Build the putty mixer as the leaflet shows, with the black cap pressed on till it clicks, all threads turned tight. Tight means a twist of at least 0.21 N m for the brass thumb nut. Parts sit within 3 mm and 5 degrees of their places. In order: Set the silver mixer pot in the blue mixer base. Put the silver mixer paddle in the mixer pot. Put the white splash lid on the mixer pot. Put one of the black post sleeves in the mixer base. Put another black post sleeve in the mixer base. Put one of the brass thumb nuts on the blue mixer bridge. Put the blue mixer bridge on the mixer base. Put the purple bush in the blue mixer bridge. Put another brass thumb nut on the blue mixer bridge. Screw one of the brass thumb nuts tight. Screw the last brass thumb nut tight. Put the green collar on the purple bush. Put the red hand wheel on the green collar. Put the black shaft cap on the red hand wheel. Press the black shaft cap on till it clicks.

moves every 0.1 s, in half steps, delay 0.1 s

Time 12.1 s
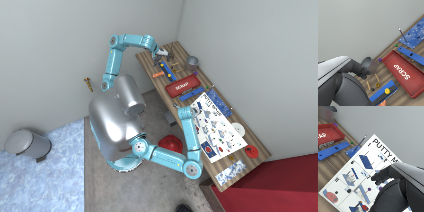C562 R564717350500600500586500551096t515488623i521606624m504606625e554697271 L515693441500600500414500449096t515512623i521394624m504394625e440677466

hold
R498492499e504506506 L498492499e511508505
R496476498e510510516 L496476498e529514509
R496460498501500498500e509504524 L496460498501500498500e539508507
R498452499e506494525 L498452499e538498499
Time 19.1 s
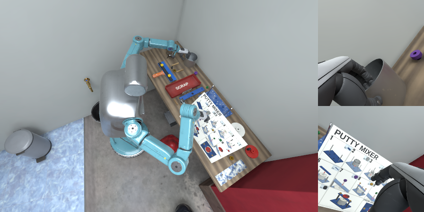C562 R569705338500600500599500515096t515488623i521606624m504606625e536699276 L580756519535594505407535486013t516464621i521439623m504434624e469713512

L500510500t499515504i501491503m500496502
Lt499511503
Lt499513503i500492502
hold
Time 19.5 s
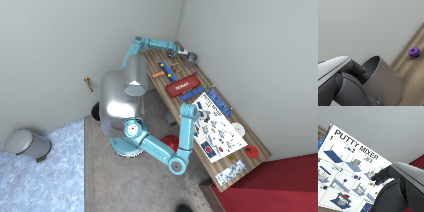C562 R569705338500600500599500515096t515488623i521606624m504606625e536699276 L580758519535594505407535486027t515473624i521432625m504431625e470713512

Lt500494500i500505500m500505500
Li500505500
Li500505500m500506500
Lt500495500i500506500m500506500
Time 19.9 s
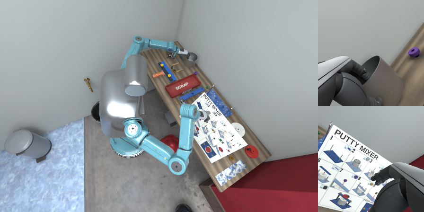C562 R569705338500600500599500515096t515488623i521606624m504606625e536699276 L580758519535594505407535486020t515470625i521435625m504435626e470713512

Lt500496500i500505500m500505500
Lt500496500i500506500m500506500
Lt500495500i500506500m500506500
Lt500495500i500506500m500506500
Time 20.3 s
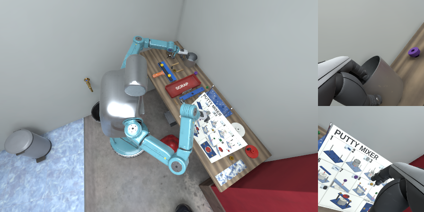C562 R569705338500600500599500515096t515488623i521606624m504606625e536699276 L581758519535594505407535486009t515466624i521441626m504442626e470713512

Lt500495500i500506500m500506500
Lt500495499i500504499m500502499
Lt502479491i499513494m500506496
Lt505464479i498524486m501512492
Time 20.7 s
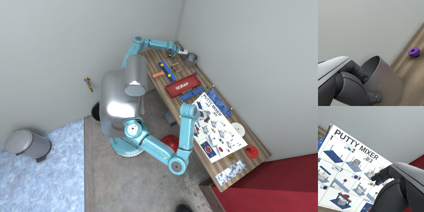C562 R569705338500600500599500515096t515488623i521606624m504606625e536699276 L581758519534594505407535486002t515463625i521446626m504446626e470713512

Lt507456470i497529481m501516490
hold
Lt506457471i497531481m500517490
Li497532480m501518490
Lt507457470
L500496500t507456469i497533479m501518489
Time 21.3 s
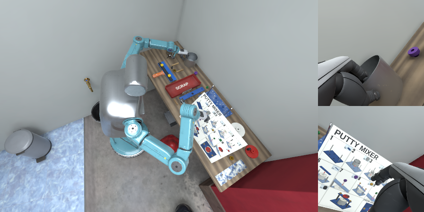C562 R569705338500600500599500515096t515488623i521606624m504606625e536699276 L580758519534594505407535486000t516459623i521447625m504447625e470713512

Lt508455467i497533478
L500496500t507455468m502519489
hold
hold
hold
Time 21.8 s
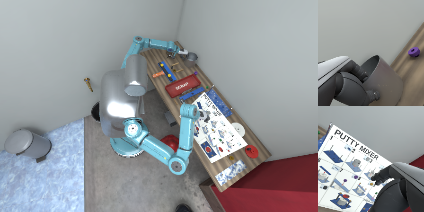C562 R569705338500600500599500515096t515488623i521606624m504606625e536699276 L581758519534594505407534486000t516459623i521448625m504447625e470713512

L500474498
L504450490
L513430469500504498500
L523428443500508498500
